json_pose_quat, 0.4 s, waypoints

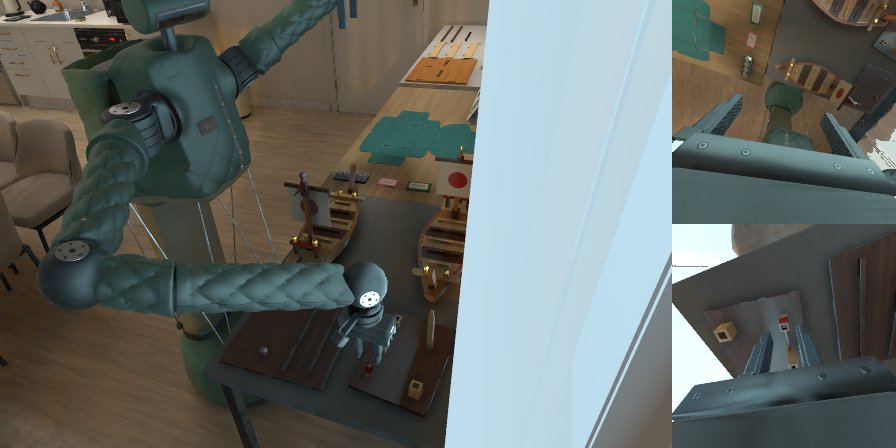R 794 -451 90, 0 0 -100, -100 6 0, 33. L 523 195 623, 0 0 -100, 14 -99 0, 110. Camera 1042 -1044 907, -36 73 -58, 92 39 -8
{"right": {"position": [0.794, -0.451, 0.090], "rotation": [0.001, -0.687, 0.727, 0.002], "gripper": 0.033}, "left": {"position": [0.523, 0.195, 0.623], "rotation": [0.002, -0.998, -0.069, 0.001], "gripper": 0.110}}

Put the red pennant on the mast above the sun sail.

{"right": {"position": [0.794, -0.448, 0.050], "rotation": [-0.001, -0.682, 0.732, -0.002]}, "left": {"position": [0.524, 0.195, 0.623]}}
